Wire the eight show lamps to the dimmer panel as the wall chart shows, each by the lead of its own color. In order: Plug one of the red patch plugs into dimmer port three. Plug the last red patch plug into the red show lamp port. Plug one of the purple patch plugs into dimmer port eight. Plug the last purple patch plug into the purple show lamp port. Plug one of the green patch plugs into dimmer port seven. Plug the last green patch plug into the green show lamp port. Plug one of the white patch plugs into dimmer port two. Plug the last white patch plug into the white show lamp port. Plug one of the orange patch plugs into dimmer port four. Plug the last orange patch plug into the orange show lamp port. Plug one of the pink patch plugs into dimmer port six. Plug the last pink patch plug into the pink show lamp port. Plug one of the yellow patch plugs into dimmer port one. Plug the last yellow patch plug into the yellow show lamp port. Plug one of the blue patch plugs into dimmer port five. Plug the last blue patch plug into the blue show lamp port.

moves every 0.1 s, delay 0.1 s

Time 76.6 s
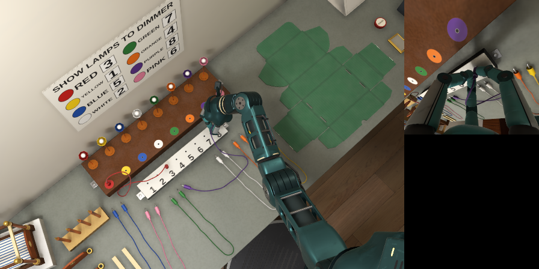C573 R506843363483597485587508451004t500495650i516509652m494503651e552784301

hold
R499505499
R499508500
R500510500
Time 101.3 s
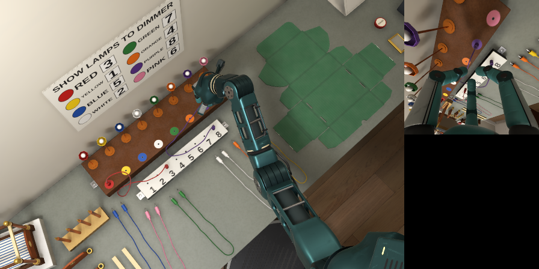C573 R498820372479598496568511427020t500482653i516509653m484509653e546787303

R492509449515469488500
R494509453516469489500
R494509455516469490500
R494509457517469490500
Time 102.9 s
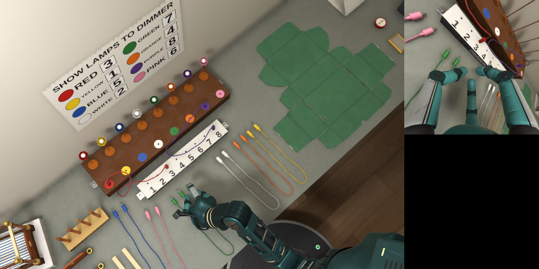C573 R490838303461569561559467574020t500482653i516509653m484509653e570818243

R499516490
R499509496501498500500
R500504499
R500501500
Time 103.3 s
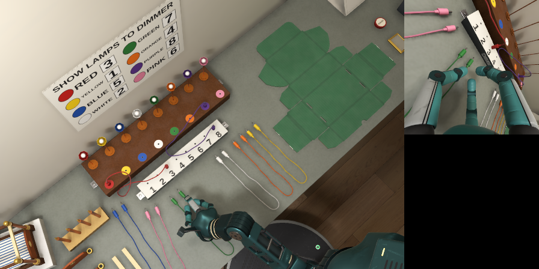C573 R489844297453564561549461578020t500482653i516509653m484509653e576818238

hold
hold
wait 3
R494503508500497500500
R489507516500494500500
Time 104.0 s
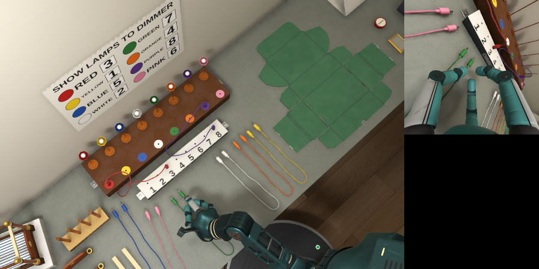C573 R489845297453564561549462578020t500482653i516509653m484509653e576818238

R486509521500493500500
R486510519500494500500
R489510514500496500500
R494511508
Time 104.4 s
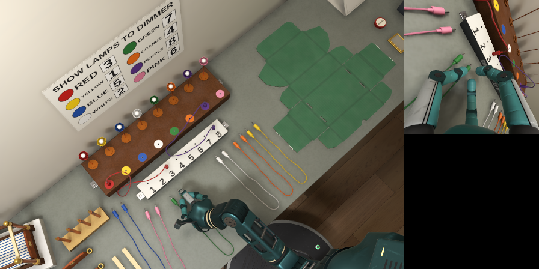C573 R483848305448564557542461582020t500482653i516509653m484509653e569818243

R498510503
R499508500
R500505500
R500505499
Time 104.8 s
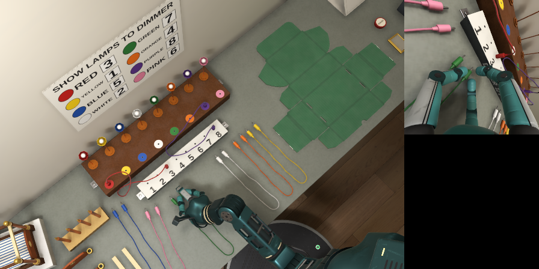C573 R482852307447564556541461583020t500482653i516509653m484509653e567818245

hold
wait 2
Rt500498501
Rt500502500i497498500m502499500
R500502500t500504500i495497500m504497500
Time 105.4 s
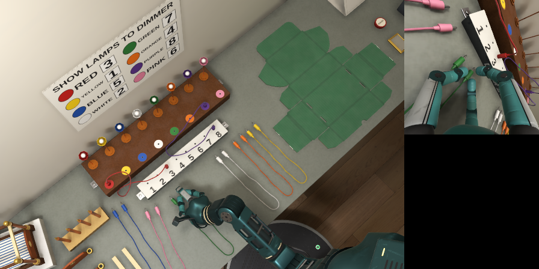C573 R482853307447564556541461583019t500483652i516509653m484509652e568818245

Rt500504500
Rt500504500i495497499m504498500
Rt500501499i497498498m503499498
Rt500504497i494497496m507496496
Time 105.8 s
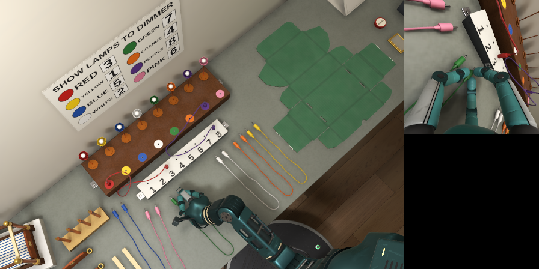C573 R482853306447564556541461583011t500486652i511506653m487508653e568818245

Rt500505497i494496496m508495495
Rt500504499i497498499m505497498
Rt500502500i501501501m503498499
R500497500
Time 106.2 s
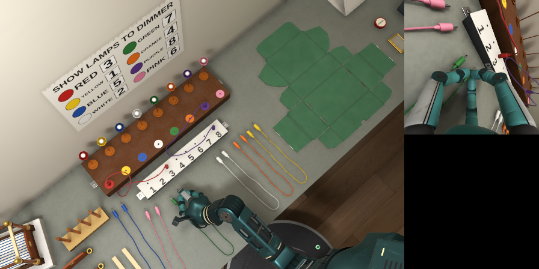C573 R482853306448564556541461583005t500487652i505503649m488507652e568818245

R500494500
R500489501
R500483502
R500469507502500502500
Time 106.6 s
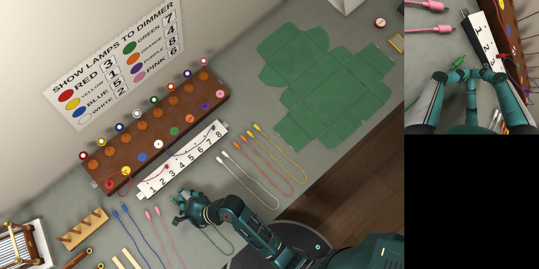C573 R482851306448564556541462583008t500487652i507504650m488507652e567818245

R501458515504501504500
R501458530504501504500
R503470541503502503500
R509492546501502500500
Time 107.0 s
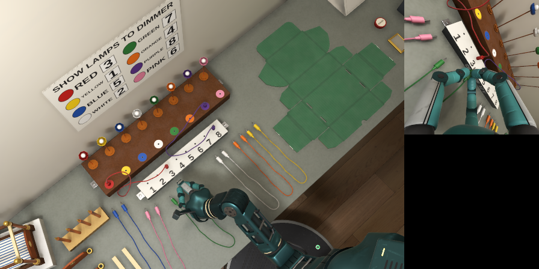C573 R482836313445560559543460581008t500487652i507504650m488507652e564818249

R515513541498503497500
R514525528496502496500
R508529513496501497500
R502524504497500498500
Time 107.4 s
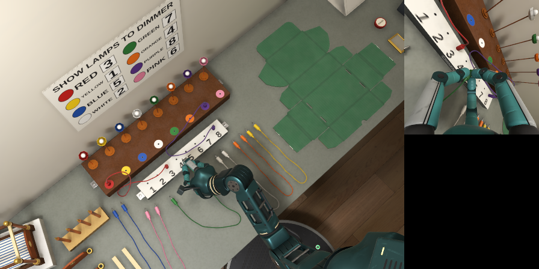C573 R487838329448562559545461580008t500487652i507504650m488507652e560816257

R500516500
R500510500
R501508499
R500506500
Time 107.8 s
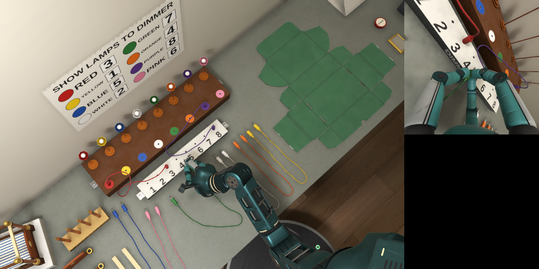C573 R487846330449565557544462582008t500487652i507504650m488507652e560816258

R500505500
R500505500t500503498i499499499
Rt500504498i498499499m504497498
Ri497498499m505497498
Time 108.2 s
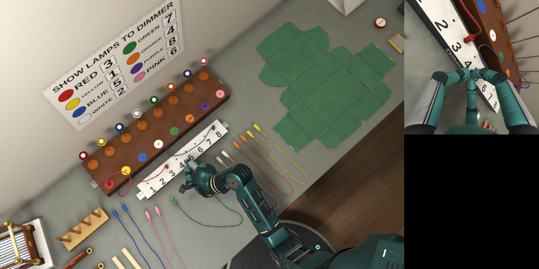C573 R487847330449564558544462581007t500487652i508504650m488507652e560816257

Rt500505498i496498498m505496497
Rt500504499i497498499m504497498
R500505499t500501499i499499499m501499499
R501506499t500499500i501500500m499500500
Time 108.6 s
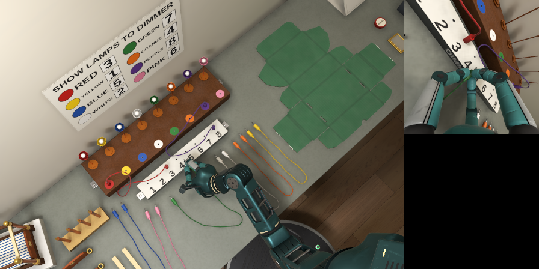C573 R487847330449564558544462581007t500487652i508504650m488507652e560816257

R502508498t500498500i502501500m499501500
R502509497t500498500i502501500m498501500
R502508498
R501508499
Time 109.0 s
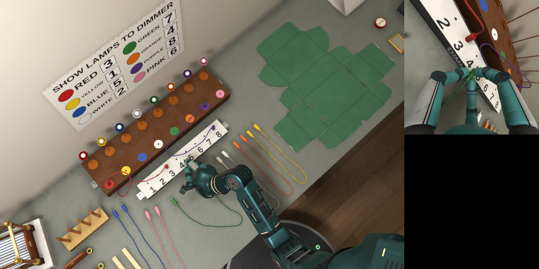C573 R488848329449564558544462581014t500485652i513507652m487508652e561816257

R501507499
R501507499t500502501i500500501m501499501
Rt500504501i500500501m503498501
hold
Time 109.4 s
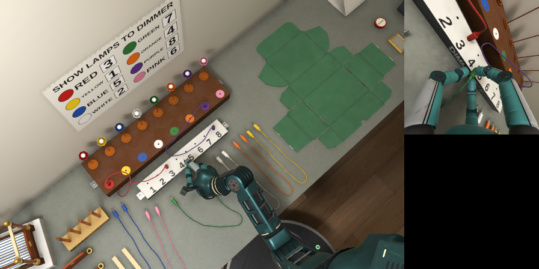C573 R488849329449563558544461581017t500485652i516509652m486508652e561816256

Rt500505500m505497500
Rt500506499i498499499m505497499
Rt500506499m505497499
Rt500500499m503498500
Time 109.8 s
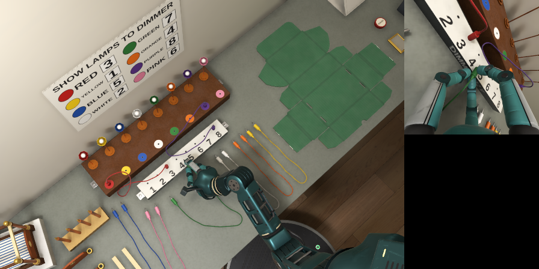C573 R488849329449564558544462581011t500490653i518510653m490506653e562816256

Rt500503498i492495497m504498498
Rt500507496i487492494m508495494
Rt500510495i484490492m511494492
Ri485491493
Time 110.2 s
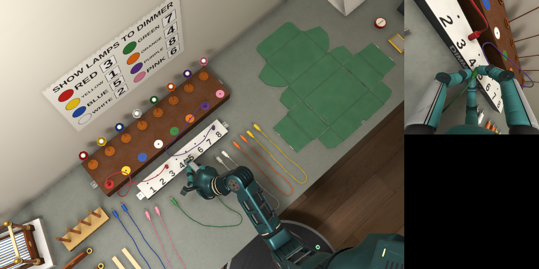C573 R488849329449564558544462581009t500492652i518511653m493504652e561816256

Rm510495494
Rm509496494
Rm509496495
Rm509496495
Rt500510494i480488489m513494492
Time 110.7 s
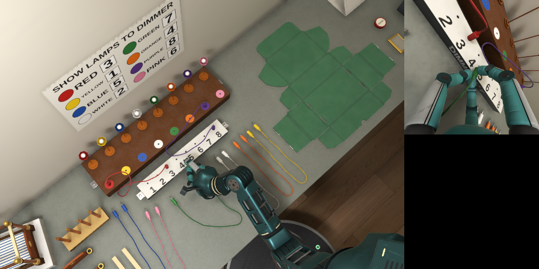C573 R488849329449564558544462581007t500493651i518511652m494504651e561816256

R500500499t501520487i468481478m524487481
R500495499t501528479i459476465m533482468
R500491499m533482468
R500489500t501527480m533483469
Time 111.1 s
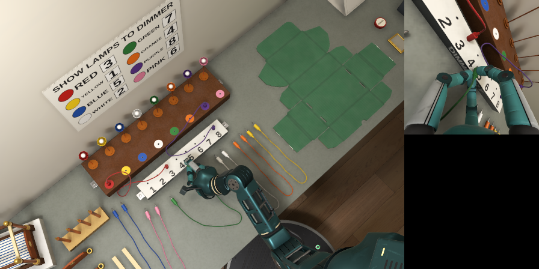C573 R488848329449564557544462581003t500495650i516510652m495503650e561816256

R500485500t501522485i466480473m528486477
R501481501499502500500t501518489i470482479m524486481
R503477506495510500500t500520487i470483479m525486480
R505475512489520499500
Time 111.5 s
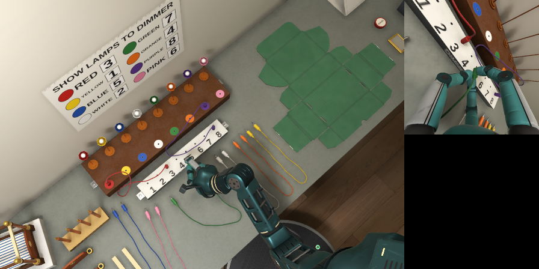C573 R489841329451565558546463581004t500494651i516509652m494503650e560816257

R506480515484526500500i471483479
R505486515482530501500
R506492515482531501500
R506494514482531502500
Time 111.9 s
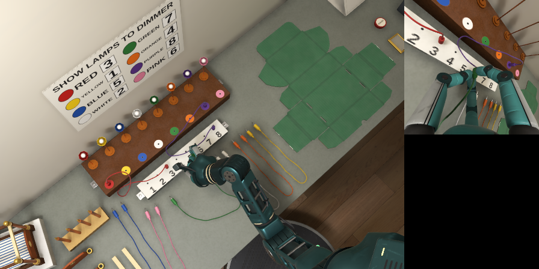C573 R491834335473578556574480564004t500494651i516509652m494503650e555814264

R506496514481531503500
R506496515481531504500
R506497515482531505500
R506498515482531506500
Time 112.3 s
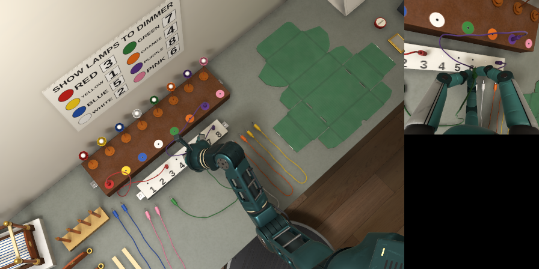C573 R494833341491591541596496529004t500494651i516509652m494503650e550810272

R507499515482531507500t500522485i469482477m526485477
R507500516482531508500t500524482i466480473m529483473
R507501516482530509500t500527480i463479469m532481469
R506502516482530509500t500528479i462478468m533481467
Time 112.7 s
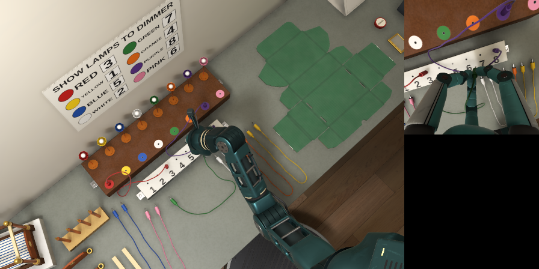C573 R497833347495598519598508485004t500494651i516509652m495503650e548806280

R506504517482530510500i462478467
R506506518483529511500
R505508517486525510500
R503510514489519508500
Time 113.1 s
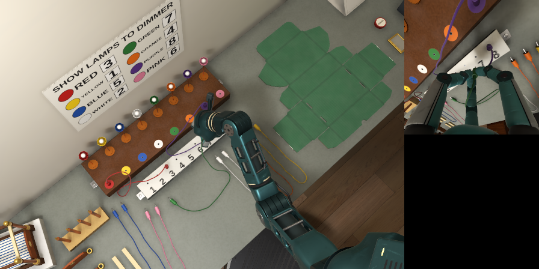C573 R499835353484599498582512444003t500494651i516509652m495503650e549802287

R501511510494511505500t500526481i464479471m531482470
R499509506498505502500t500521486i470483478m526485478
R499505503t500520487i471483480m525486480
R499502501
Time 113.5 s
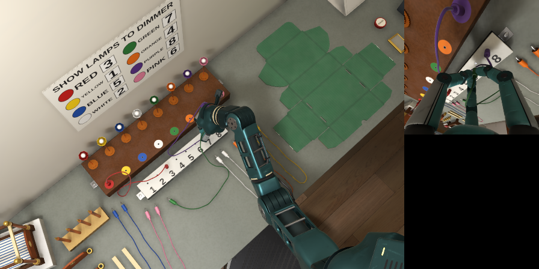C573 R499839357477597493572512431004t500494651i516509652m495503650e550801290

R500500500500500500500
R500500500
hold
hold
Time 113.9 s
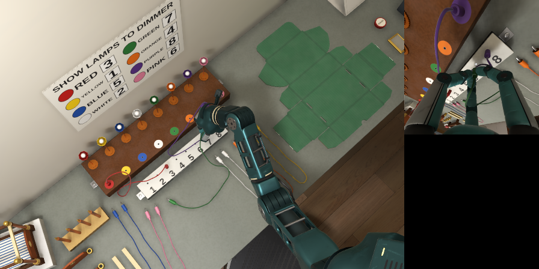C573 R499839357477597493572512431004t500494651i516509652m494503650e550800290

hold
hold
hold
hold
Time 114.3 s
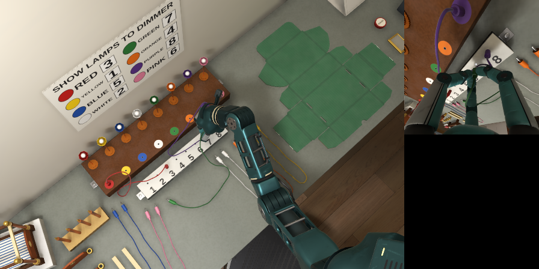C573 R499839357477597493572512431004t500494651i516509652m494503650e550800290

hold
hold
hold
R498502501501500495500
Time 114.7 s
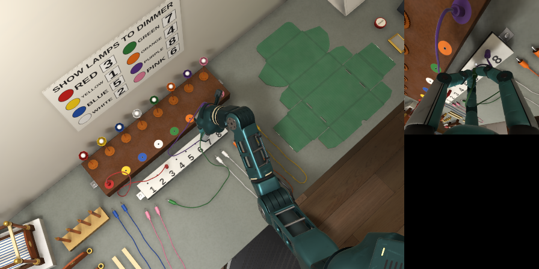C573 R499839357477597493572512431004t500494651i516509652m494503650e550800290

R496505502502500491500
R496505501502500493500
R498505499501500497500
R499503498
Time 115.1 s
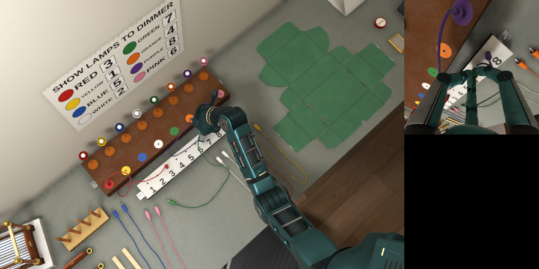C573 R498841358486599495573507431004t500494651i516509652m494503650e548799290

R499503498
R499503498
R500503499
R500503499
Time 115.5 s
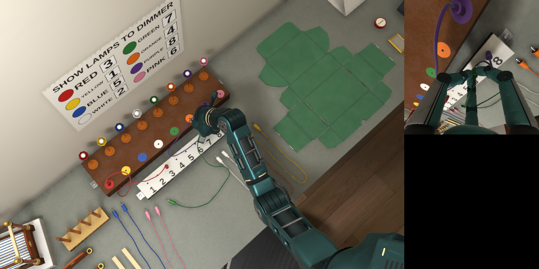C573 R498841357486599495573507432004t500494651i516509652m495503650e547800290

R500504500t500523484i468481475m528484475
R500504501t500520487i471483480m525486480
R500503501
Rt500523484i468481475m528484475
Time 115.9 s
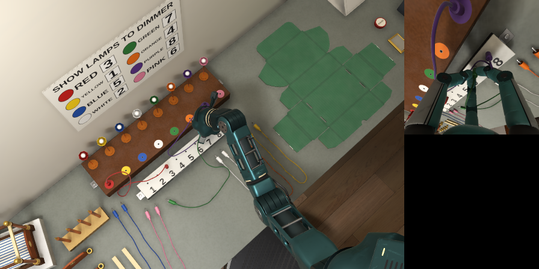C573 R498843357486599495573507432004t500494651i516509652m495503650e548800289

Rt500526481i465480471m531482471
Rt500528479i462478467m533481467
hold
R500502500
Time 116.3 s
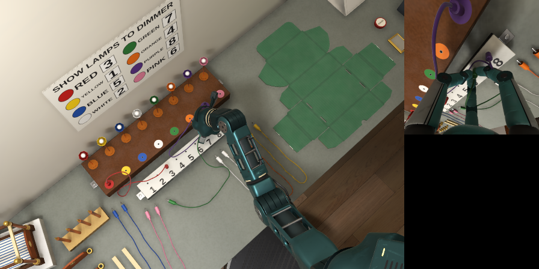C573 R498843357486599495573507432003t500494651i516509652m495503650e548800290

R499505500
R499507500
R499510500
R500512500
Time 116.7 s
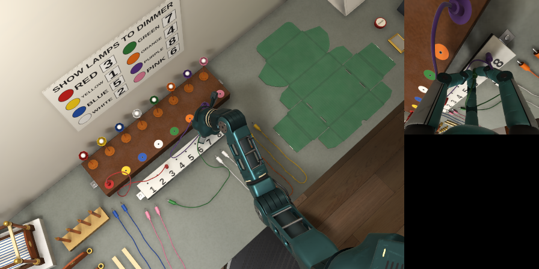C573 R498844357486599495573507432003t500494651i516509652m495503650e548800290

R500513499
R500515499
hold
hold
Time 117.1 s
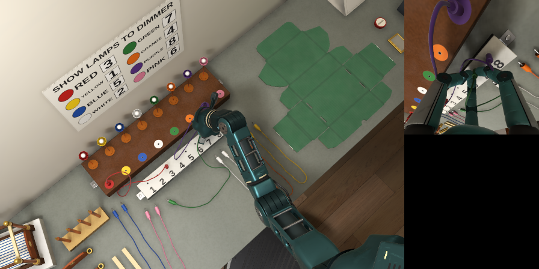C573 R498844357485599496572508432003t500494650i515509652m495503650e548800289

R500510500
R500506499
R500504500
R500502500
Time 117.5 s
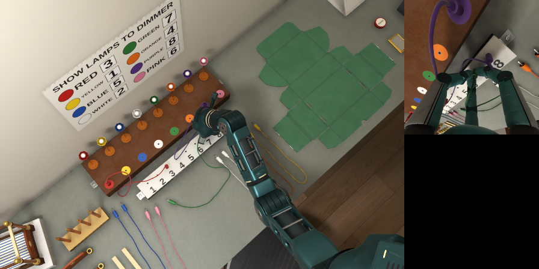C573 R498844357486599496572507432003t500494650i515509652m495503650e548800289

R500501500
hold
hold
R499501500t500525482i465480472m530483472
R499500500t500511492i477487486m516491487
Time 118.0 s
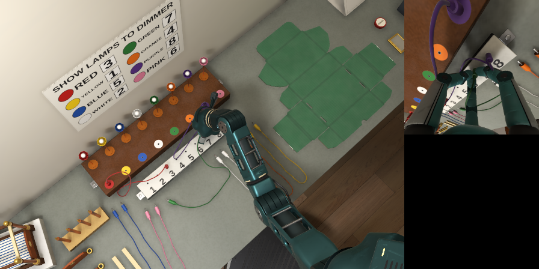C573 R498844357486599495573507432003t500494651i515509652m495503650e548800289

Rt500494500i494496498m497502500
R500500500t500488502i500500501m490506503
R501497500501500498500t500486503m488507503
R502494500501500497500m489506502
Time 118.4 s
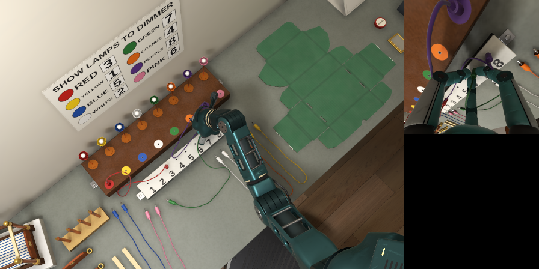C573 R498844357486599495573507432013t500486651i516509653m489506651e548800289

R503492501501500496500t500497501m496503501
R503492501501500496500t500501500m499500500
R502495500m502499500
R501498500501500499500
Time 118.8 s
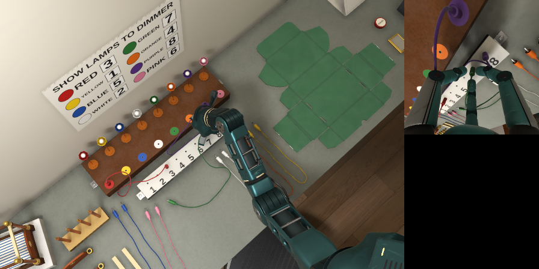C573 R499841357491600497573504432022t500481653i516509653m483510653e547799290

hold
Rt500504500i497498500m502499500
Rt500506500i495497500m505497500
Rt500506500i495497500
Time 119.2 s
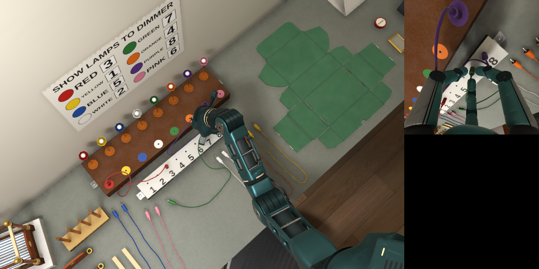C573 R500841357492600497573504432018t500483653i515508653m485509653e547800289

Rt500506500i494497500m505497500
Rt500506500i494497500m505497500
Rt500506500i494497500m505497500
Rt500502500i498499499m505497500
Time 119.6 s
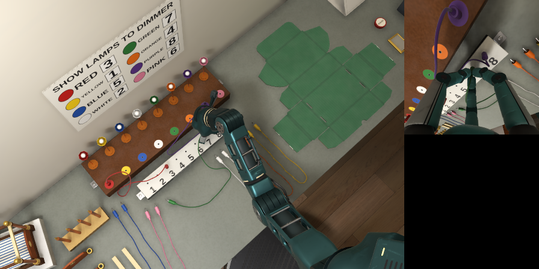C573 R500841357492600497573504432005t500490653i509505654m490506653e547800289

R500503500t500508496i490494494m509495495
R500506500t500509495i489494493m510494494
R500508499t500509496i490494495
R500511499
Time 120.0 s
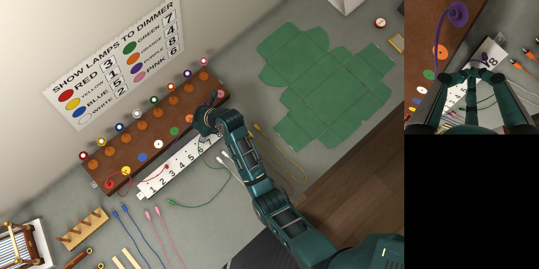C573 R500841358491600498573505432001t500492653i507504653m491505653e547800290

R500513499
R500514498
R499514498
R499510499
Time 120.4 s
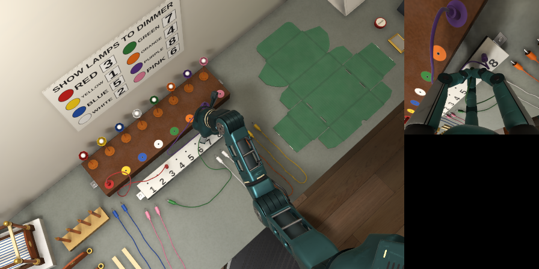C573 R500842357491600498573505432001t500492653i507504653m491505653e547800289

R499507499
R499503499
R499500499
R499498499
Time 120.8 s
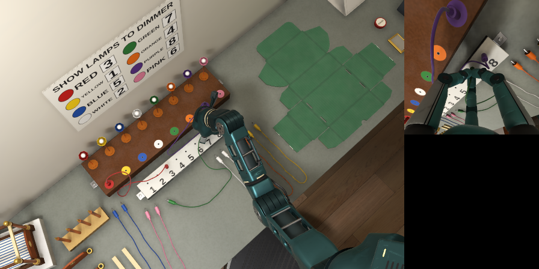C573 R500842357492600498573505432001t500492653i507504653m491505653e547800289

R499498499
Ri490494494m510494494
Rt500509495i489493493m511493493
Rt500510495i487493493m512493493
Ri487493492
Rt500506496i493496495m508495495
Rt500497498i502501498m500500498
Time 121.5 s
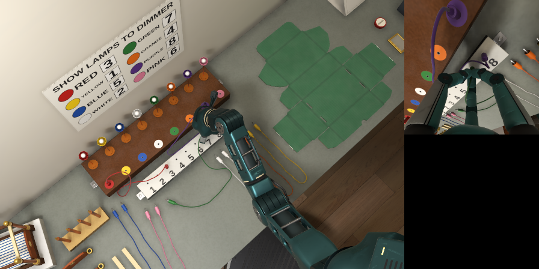C573 R500842357492600497573504432000t500492653i506504653m491505653e547800289

Rt500490499i509505499m494504499
Rt500490500i510506500m493504499
Rm493504501
Ri504502501m496502501
